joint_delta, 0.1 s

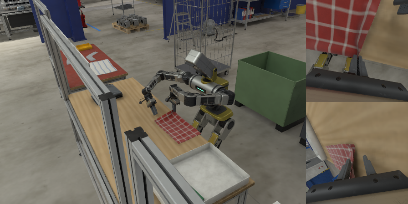R joints 57 75 -65 107 -61 63 24, 402 -233 843, 5 68 -73, -6 -73 -68, 36. L joints 99 -16 -96 93 -82 81 -76, 259 -155 860, 0 0 -100, -7 -100 0, 3. Torso joints 316. Base. Camera 1315 1222 1977, -45 -73 -51, -83 55 -6

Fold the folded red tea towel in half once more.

L509505511502509509498502 B500500500
